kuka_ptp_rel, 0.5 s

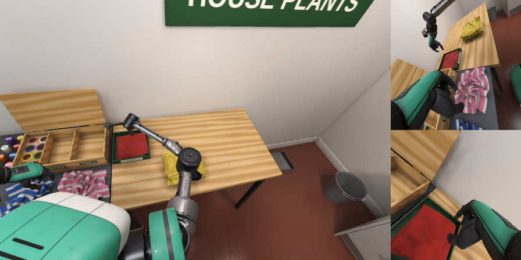R joints 90 29 -80 75 54 -66 48, 677 -101 147, 3 0 -100, 100 5 3, 24, tips 15 20 124, 15 74 126, 6 43 74, -10 40 66, -22 39 60. L joints 78 88 -61 124 109 -63 -26, 409 247 204, 1 0 -100, -51 86 0, 20, tips 15 -22 124, 15 -72 126, 6 -43 74, -10 -40 66, -22 -39 59. Torso joints 234. Base. Camera -29 -203 971, 60 -24 -76, -26 -96 10

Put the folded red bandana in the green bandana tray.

R: PTP_REL {A1 0.95, A2 9.36, A3 2.83, A4 14.06, A5 3.38, A6 -4.23, A7 -1.60}
R: GRIP(28.4)
R: SET_thumb({thumb_x -0.3, thumb_y -3.1, thumb_z 0.0})
R: SET_index({index_x 0.2, index_y 2.4, index_z 0.0})
L: GRIP(20.3)
